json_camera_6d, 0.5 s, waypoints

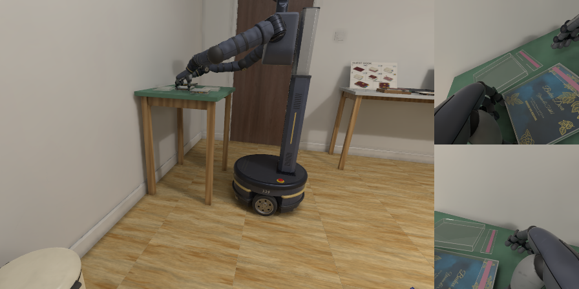R -266 -465 1691, -42 89 -16, -91 -40 11, 77, tips 10 1 124, 21 93 126, 4 93 125, -12 94 122, -28 95 107. L -241 -394 1541, -4 85 53, 99 9 -6, 45, tips 11 -5 124, 13 -87 125, 6 -44 74, -10 -40 66, -21 -39 60. Base. Camera 956, 4 -94 -34
{"right": {"position": [-0.266, -0.465, 1.691], "rotation": [-0.034, -0.191, -0.981, -0.908, -0.404, 0.110], "gripper": 0.077, "thumb": [0.010, 0.001, 0.124], "index": [0.021, 0.093, 0.126], "middle": [0.004, 0.093, 0.125], "ring": [-0.012, 0.094, 0.122], "little": [-0.028, 0.095, 0.107]}, "left": {"position": [-0.241, -0.394, 1.541], "rotation": [0.103, -0.522, 0.847, 0.994, 0.091, -0.064], "gripper": 0.045, "thumb": [0.011, -0.005, 0.124], "index": [0.013, -0.087, 0.125], "middle": [0.006, -0.044, 0.074], "ring": [-0.010, -0.040, 0.066], "little": [-0.021, -0.039, 0.060]}, "base": [0.000, 0.000, 0.000]}

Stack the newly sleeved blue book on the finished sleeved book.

{"right": {"position": [-0.266, -0.496, 1.675], "rotation": [-0.034, -0.196, -0.980, -0.908, -0.403, 0.112], "gripper": 0.079, "thumb": [0.021, 0.000, 0.125], "index": [0.021, 0.093, 0.126], "middle": [0.004, 0.094, 0.125], "ring": [-0.012, 0.094, 0.122], "little": [-0.028, 0.095, 0.107]}, "left": {"position": [-0.238, -0.429, 1.535], "rotation": [0.111, -0.521, 0.846, 0.993, 0.094, -0.073], "gripper": 0.044, "thumb": [0.018, -0.007, 0.124], "index": [0.016, -0.087, 0.126], "middle": [0.006, -0.044, 0.074], "ring": [-0.010, -0.040, 0.066], "little": [-0.021, -0.039, 0.060]}, "base": [0.000, 0.000, -0.001]}
